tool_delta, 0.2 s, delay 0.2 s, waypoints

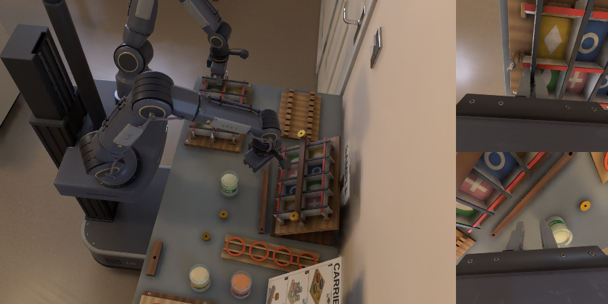R 114 1114 672, 0 100 0, -72 0 -69, 26. L -14 1189 1107, 0 100 0, -17 0 -99, 5. Base. Camera 1245, 1 83 55, 100 -1 0

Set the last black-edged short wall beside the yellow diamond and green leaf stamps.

R500500500 L501500508500500501495 B500501500
